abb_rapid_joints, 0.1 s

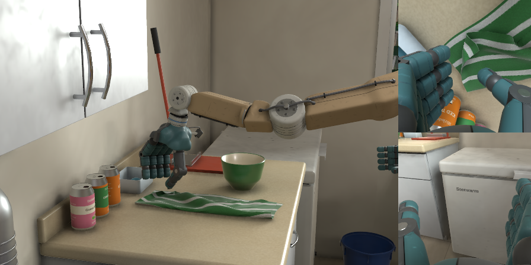R joints 28 35 26 123 -84 -26, 596 -352 849, 52 84 -13, 85 -53 -2, 156, tips 0 -96 181, 43 93 184, 14 93 184, -14 93 184, -43 93 184. L joints 44 61 38 -139 85 160, 561 758 989, 18 18 -97, -96 -18 -21, 43, tips 0 36 180, 43 -33 183, 14 -33 183, -14 -33 183, -43 -33 183. Torso joints 552. Camera -901 1495 1521, 84 -50 -23, -51 -86 0
T_ROB_R: MoveAbsJ [27.8,34.9,26.4,122.5,-83.8,-25.7], vmax, fine, tool0;
T_ROB_R: g_MoveTo 156.4;
T_ROB_R: Set_thumb [0.0,-95.9,180.6];
T_ROB_R: Set_index [42.7,92.9,183.7];
T_ROB_R: Set_middle [14.2,92.9,183.7];
T_ROB_R: Set_ring [-14.2,92.9,183.7];
T_ROB_R: Set_little [-42.7,92.9,183.7];
T_ROB_L: MoveAbsJ [44.2,60.8,38.3,-138.9,85.3,160.0], vmax, fine, tool0;
T_ROB_L: g_MoveTo 43.3;
T_ROB_L: Set_thumb [0.0,36.1,180.4];
T_ROB_L: Set_index [42.7,-33.0,183.4];
T_ROB_L: Set_middle [14.2,-33.0,183.4];
T_ROB_L: Set_ring [-14.2,-33.0,183.4];
T_ROB_L: Set_little [-42.7,-33.0,183.4];
Set_torso [551.7];

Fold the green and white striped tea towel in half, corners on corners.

T_ROB_R: Set_thumb [0.0,-95.8,180.6];
T_ROB_L: MoveAbsJ [43.5,60.7,39.2,-138.6,85.2,160.5], vmax, fine, tool0;
T_ROB_L: g_MoveTo 43.5;
T_ROB_L: Set_thumb [0.0,36.3,180.2];
T_ROB_L: Set_index [42.7,-33.1,183.3];
T_ROB_L: Set_middle [14.2,-33.1,183.3];
T_ROB_L: Set_ring [-14.2,-33.1,183.3];
T_ROB_L: Set_little [-42.7,-33.1,183.3];
